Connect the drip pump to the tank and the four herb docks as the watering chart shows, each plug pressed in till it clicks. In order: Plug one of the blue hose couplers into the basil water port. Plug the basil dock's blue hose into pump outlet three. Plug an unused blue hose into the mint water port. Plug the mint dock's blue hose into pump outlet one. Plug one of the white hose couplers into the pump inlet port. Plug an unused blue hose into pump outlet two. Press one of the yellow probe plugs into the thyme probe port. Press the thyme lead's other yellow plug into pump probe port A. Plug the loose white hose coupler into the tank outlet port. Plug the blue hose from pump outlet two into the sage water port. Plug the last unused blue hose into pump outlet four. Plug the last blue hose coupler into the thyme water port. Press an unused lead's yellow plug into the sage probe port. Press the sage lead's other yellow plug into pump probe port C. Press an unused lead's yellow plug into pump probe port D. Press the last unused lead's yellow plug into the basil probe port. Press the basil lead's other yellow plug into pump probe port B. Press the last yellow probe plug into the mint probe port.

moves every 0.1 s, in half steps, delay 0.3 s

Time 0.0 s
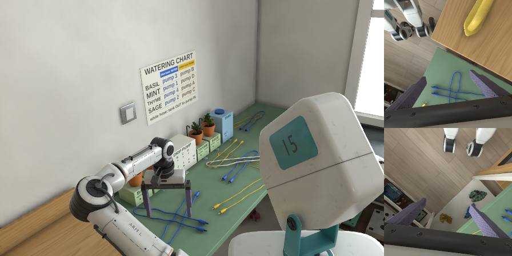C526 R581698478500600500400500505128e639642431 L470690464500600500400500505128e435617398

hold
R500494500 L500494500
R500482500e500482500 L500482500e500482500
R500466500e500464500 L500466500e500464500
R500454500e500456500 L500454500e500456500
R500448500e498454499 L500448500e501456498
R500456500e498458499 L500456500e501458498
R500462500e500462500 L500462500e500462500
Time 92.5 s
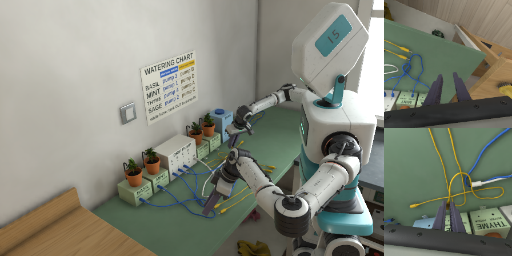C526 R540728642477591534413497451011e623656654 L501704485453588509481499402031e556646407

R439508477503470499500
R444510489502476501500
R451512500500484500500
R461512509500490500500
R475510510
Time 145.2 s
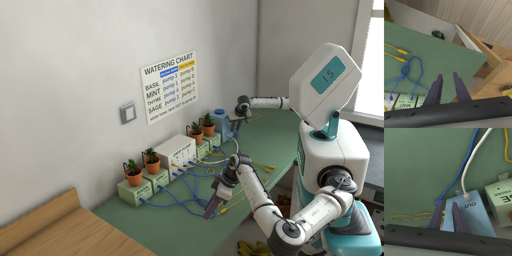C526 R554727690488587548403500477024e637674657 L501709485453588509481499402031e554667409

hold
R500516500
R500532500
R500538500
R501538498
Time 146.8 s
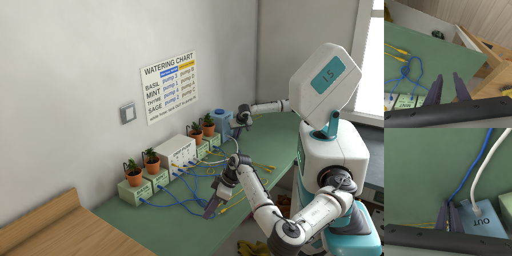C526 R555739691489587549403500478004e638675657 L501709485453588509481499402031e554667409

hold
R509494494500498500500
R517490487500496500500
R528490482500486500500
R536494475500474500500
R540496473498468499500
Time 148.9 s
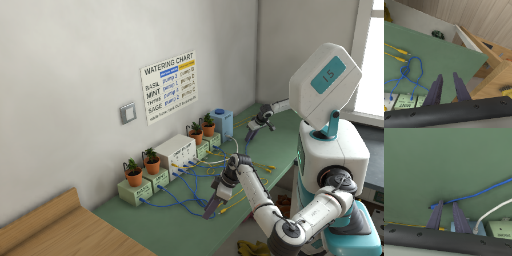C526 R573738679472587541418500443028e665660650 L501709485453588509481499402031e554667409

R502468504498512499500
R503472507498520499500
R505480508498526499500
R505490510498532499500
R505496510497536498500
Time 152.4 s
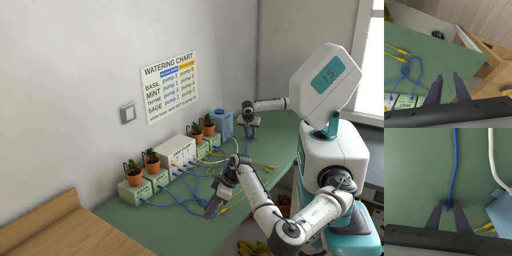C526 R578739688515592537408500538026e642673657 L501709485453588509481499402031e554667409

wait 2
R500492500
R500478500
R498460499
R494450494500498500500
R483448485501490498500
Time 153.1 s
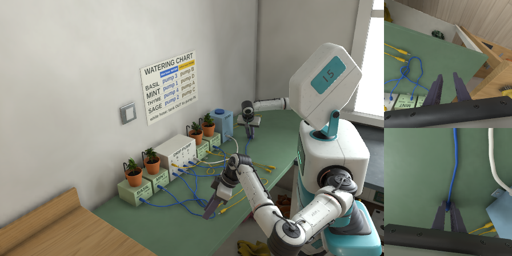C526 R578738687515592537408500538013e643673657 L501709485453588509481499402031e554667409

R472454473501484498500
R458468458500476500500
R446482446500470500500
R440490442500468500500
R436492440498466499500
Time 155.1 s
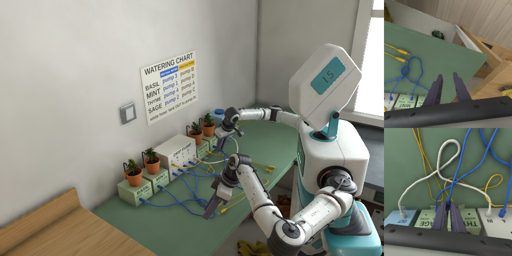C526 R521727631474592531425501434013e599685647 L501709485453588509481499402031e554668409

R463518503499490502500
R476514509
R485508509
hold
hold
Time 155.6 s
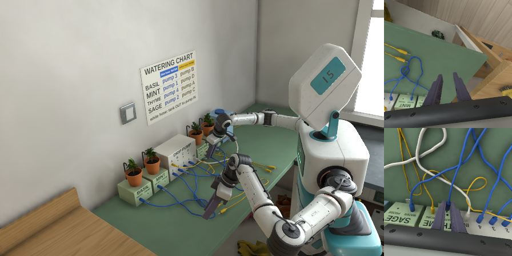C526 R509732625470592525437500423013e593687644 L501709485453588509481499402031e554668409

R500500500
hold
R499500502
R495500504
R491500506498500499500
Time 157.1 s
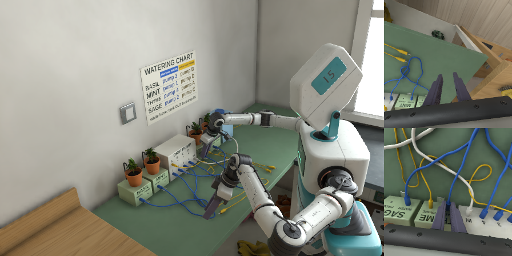C526 R502733630472593523437500422013e589687641 L501709485453588509481499402031e554668409

R493498507
R503498499
R504498498
R504498498
hold
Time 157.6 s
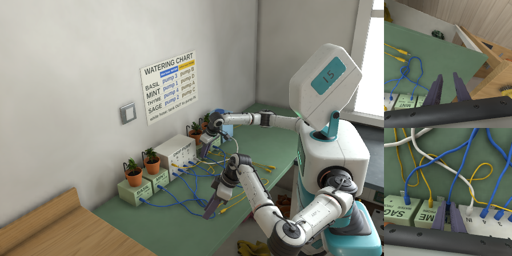C526 R502733630470592524437500422013e590687641 L501709485453588509481499402031e554668409

hold
R504498498500500500518
hold
hold
hold
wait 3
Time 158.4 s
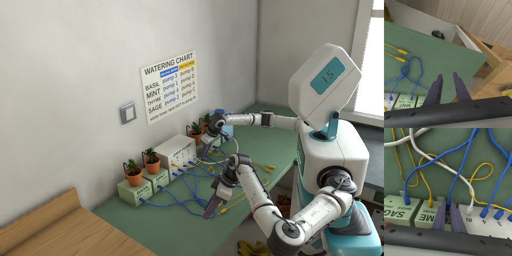C526 R502733630469592525437500422014e591687642 L501709485453588509481499402031e554668409

hold
R505492496
R510480492
R521464489501498498500e505478508
R533450488501496498497
R548438487500492500500
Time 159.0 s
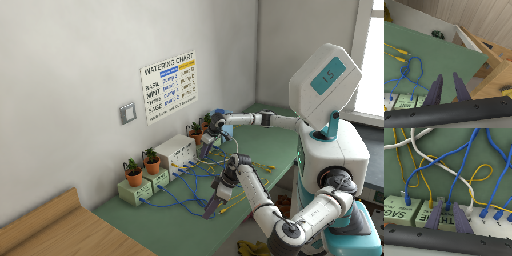C526 R503732629469592525437500422031e591687642 L501709485453588509481499402031e554668409

R559430487501488498500
R568426493502486497500
R573426496502484497496
R575428497501484498500e548460525
R578428496501484498500e551450524
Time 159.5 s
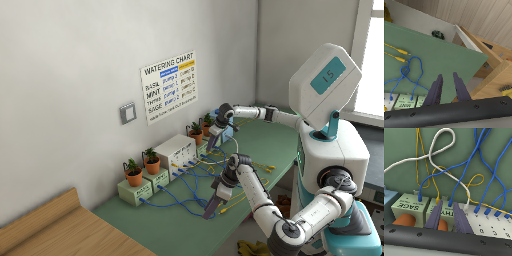C526 R516716626467592524443501418028e598680648 L501709485453588509481499402031e554668409

R578426496500482496500e554450519
R574428498500482496497e550454514
R572436509502482497500
R569448521502482497500
R561464542501482498500
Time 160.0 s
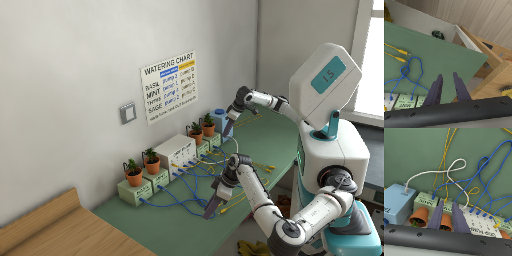C526 R535697625465591520456503410024e610670653 L501709485454588509481499402031e554667409

R554478564501484498500
R548490582501484498500
R545500591503482499500
R543504595503482499500
R543502595503484499500
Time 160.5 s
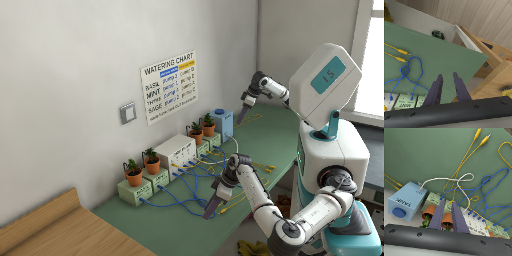C526 R553684634463592516472505404021e628667657 L501709485453588509481499402031e554667409

R539506592503484499500
R533512591504482500500
R518524589504482500500
R501538585504484500500
R486552580506484499500
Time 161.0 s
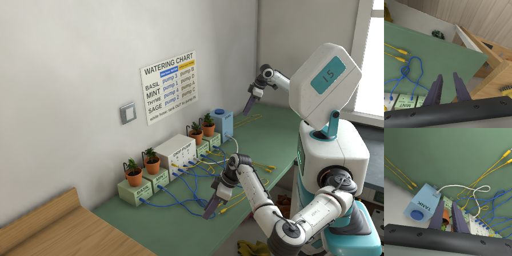C526 R564685660461592511488506401021e650669655 L501709485453588509481499402031e554667409

R473560578506484499500
R467564576504484500500
R465566575503482502500
R467566573503482502500
R465568575504484500500
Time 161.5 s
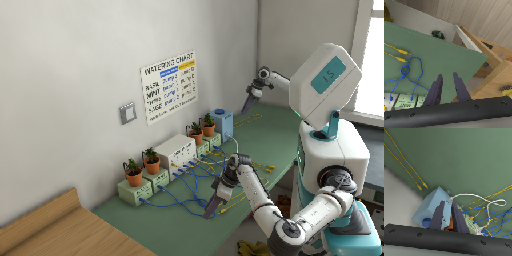C526 R563698686460591506507509401021e652669655 L501709485453588509481499402031e554667409

R464568574506484501500
R465566572506484501500
R468558567504484500500e413508500
R470548557504488500500e406502496
R476534539504492500500
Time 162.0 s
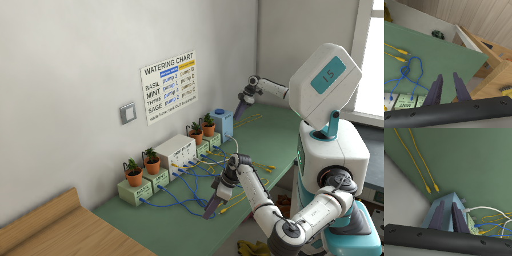C526 R555715705458591501522511403021e639671657 L501709485453588509481499402031e554667409

R484522523503494499500
R491510511
hold
hold
hold
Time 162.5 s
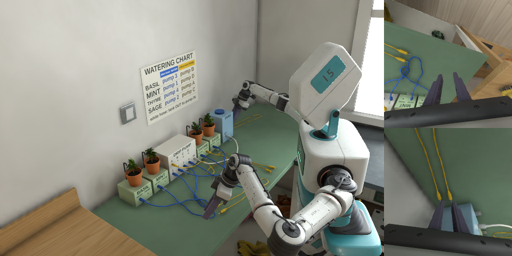C526 R549727718458591498533513406021e615672654 L501709485453588509481499402031e554667409

R498512499501502494505
R498524499504502486500
R497532498504502482500
R498534499504502482500
R500532500503502488500
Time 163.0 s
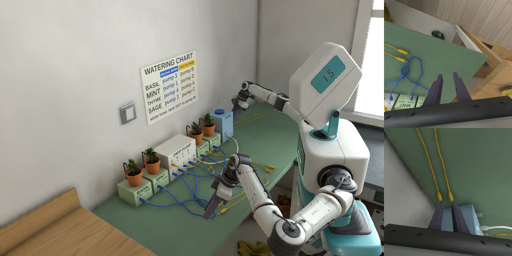C526 R549729718461592500532514406021e613672654 L501709485453588509481499402031e554667409

R500528500501502494500
R502522501
R500516500
R498508499
hold
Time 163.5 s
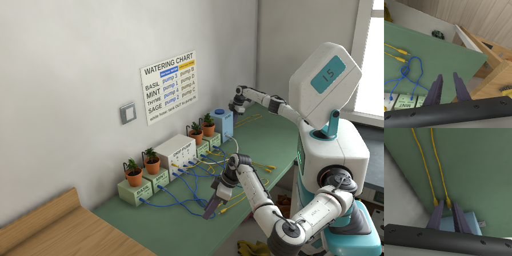C526 R549737718472596503532512406026e606673652 L501709485453588509481499402031e554667409

hold
R499502502500500500474
hold
hold
hold
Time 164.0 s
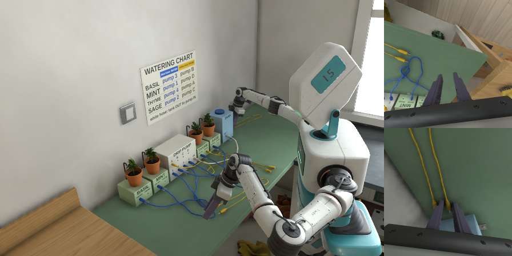C526 R549739718472596503532512406026e606674652 L501709485453588509481499402031e554667409

R500502500
hold
hold
hold
R500492500
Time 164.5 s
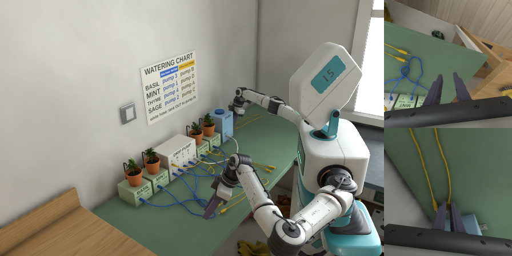C526 R548739718472596503532513406011e605674651 L501709485453588509481499402031e554667409

R500480500
R503462499
R508452495
R518454490498506499500
R531464484498510499500
R547478477497512501500
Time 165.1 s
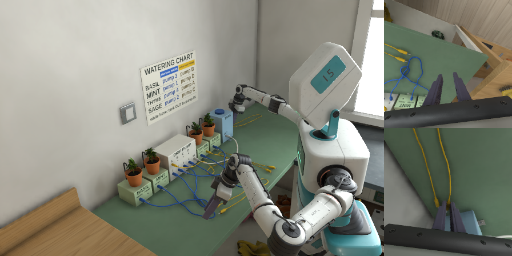C526 R549731718472596503532513406011e609672653 L501709485453588509481499402031e554667409

R562492468497516501500
R572500460496520500500
R579506452494522501500
R579508445493524500500e614488486
R573504435494524499500e600494479
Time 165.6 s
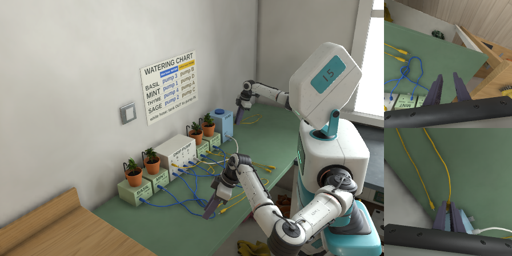C526 R564726711473596507518512402011e637672657 L501709485454588509480499402031e554667409

R561500427494524499500e588496475
R549498417493526500500
R536498412493526500500
R519498416496524500500
R495498424496524500500
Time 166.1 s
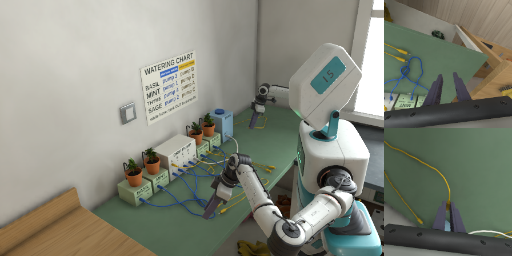C526 R582727692475596510494508401011e665669651 L501709485453588509481499402031e554667409

R464500436494524499500
R439504446494524501500
R421506453496526502500
R411506457497526501500
R409506458497524501500
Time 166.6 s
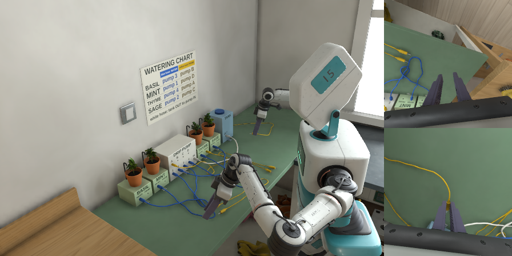C526 R580727674478597512472505404011e669667649 L501709485453588509481499402031e554667409

R409506458496524502500
R408506459496524502500
R412506464498524503500
R420510474498520503500
R428512486499516502500
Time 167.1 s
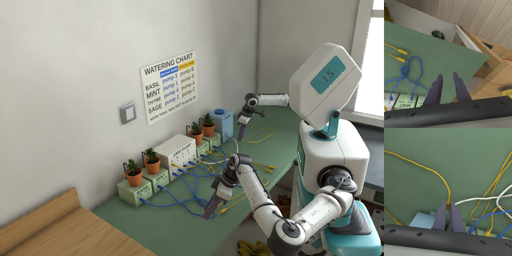C526 R555728661480597514450502413011e646671656 L501709485453588508481499402031e554667409

R443514500499510502500e444502496
R460514508501504503500e465500495
R477508511501502503500
R488508509
hold
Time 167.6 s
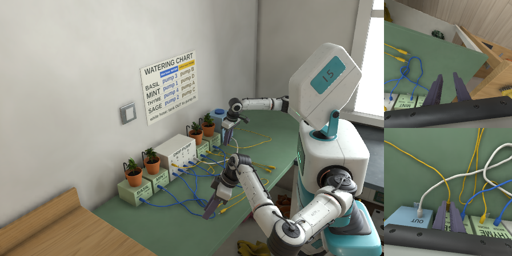C526 R536732657482597515437500422011e623674656 L501709485453588508481499402031e554667409

hold
hold
R497500505502500501500
R492500509503500502500
R490500508
R494500506
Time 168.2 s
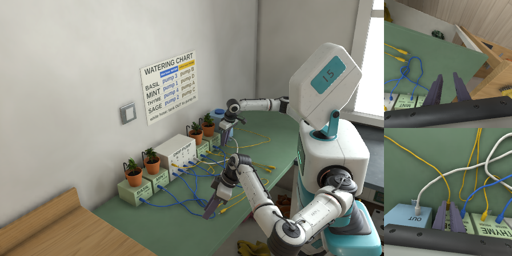C526 R533733659481597516437500423011e620675656 L501709485453588509481499402031e554667409

R492500505
R491500506
R494500506
hold
R498500503
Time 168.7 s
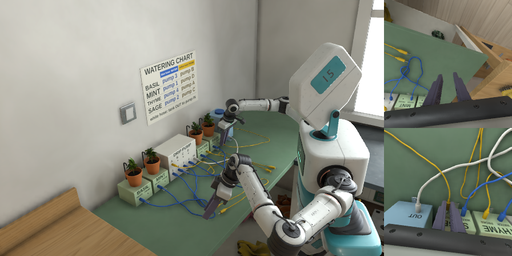C526 R531733661480597517437500422011e619675655 L501709485453588509481499402031e554667409

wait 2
R493498507
R488498512
R481498516
R480498518
R478498520
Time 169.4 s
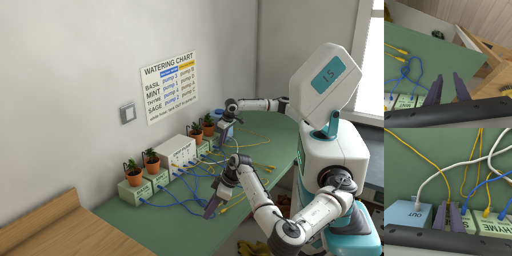C526 R530733661481597516437501422011e618675655 L501709485453588509481499402031e554667409

R481498516
R481498516
R483498516
R493498507
R502498501
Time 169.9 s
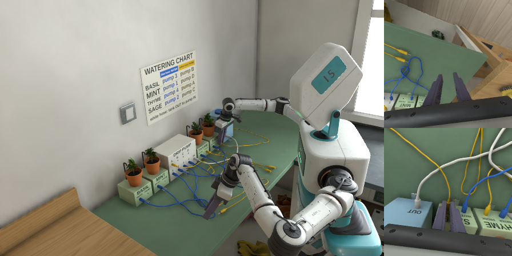C526 R528733662483597515437501422011e614676654 L502709484453588509481499402031e554667409

R503498499
hold
hold
R501498498500500500517
hold
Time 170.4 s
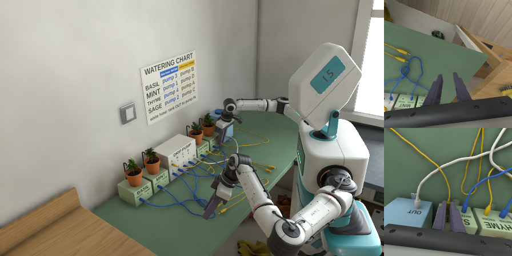C526 R528733662480597517437500422011e617676655 L501709485453588509481499402031e554667409

hold
hold
hold
hold
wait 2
R504492498
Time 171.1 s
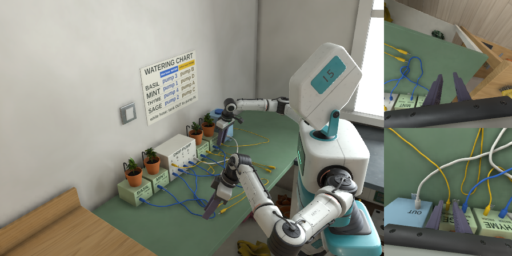C526 R529733662480597517437500422028e617676655 L501709485453588509481499402031e554667409

R510482495
R520468494501498503500
R534462498502496504500
R552460511504492505500
R562462524505488508500
R573470538506484509500
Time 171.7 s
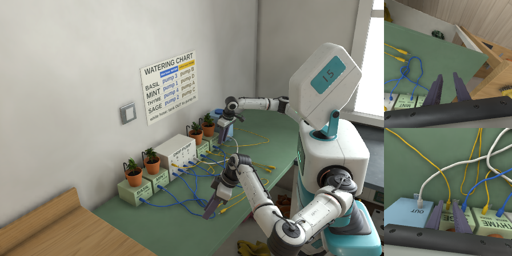C526 R532728661479596517438500422028e622674656 L501709485453588509481499402031e554667409

R578480548507480511500
R576486556507480511500
R571492565507480511500e600490479
R563498574506480513500e583496476
R556504581506482513500
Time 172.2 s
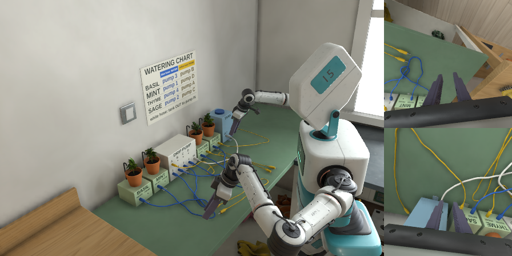C526 R551719671467592519450500414028e650670655 L501709485453588509480499402031e554667409

R549508584506482513500
R544510586504480512500
R532510585504482512500
R515510582504486512500
R487512579503490507500
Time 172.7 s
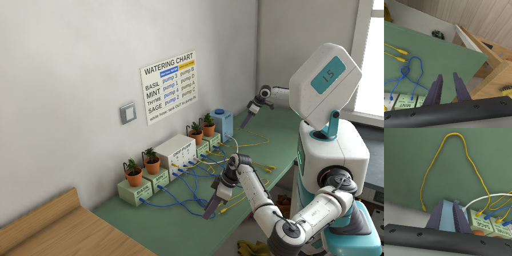C526 R567720693452586517467500406028e667669649 L501709485453588509481499402031e554667409

R462514573502494504500
R441514565
R432514557
R429514543
R430514534
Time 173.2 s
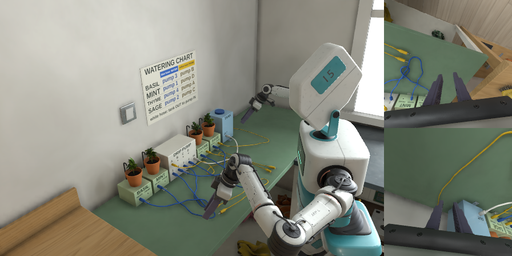C526 R565723715444582512477499403028e653671655 L501709485453588509481499402031e554667409

R435512526
R446510519
R462506512
R476504509
R488502504
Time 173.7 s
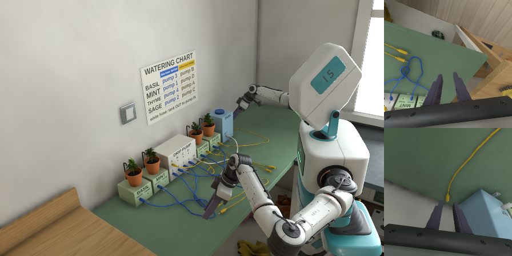C526 R547726725444582512477499403028e628673657 L501709485453588509481499402031e554667409

hold
hold
hold
R500518500
R498534499
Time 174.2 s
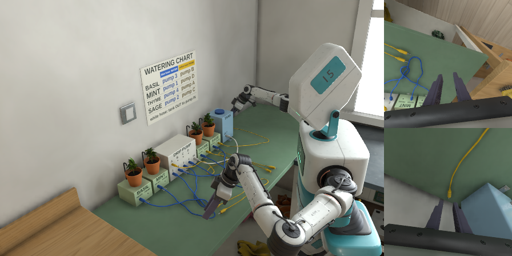C526 R542727727444582513477500403028e623673656 L501709485453588509481499402031e554667409

R498540499
R498540499
R500534500
R500524500
R501512498
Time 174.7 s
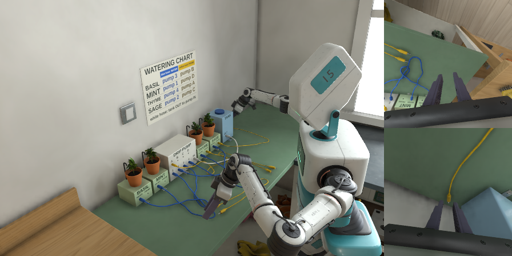C526 R542734726444582513477500403028e622676656 L501709485453588509481499402031e554667409

hold
R500502500500500500472
hold
hold
hold
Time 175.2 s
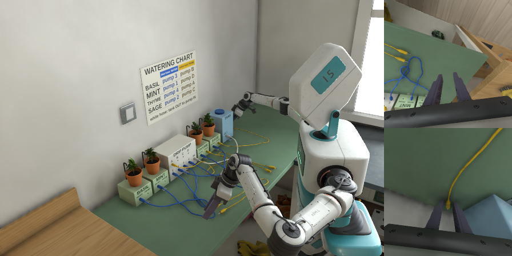C526 R542738726444582513477500403028e622677656 L501709485453588509481499402031e554667409

hold
hold
hold
hold
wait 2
R500492500
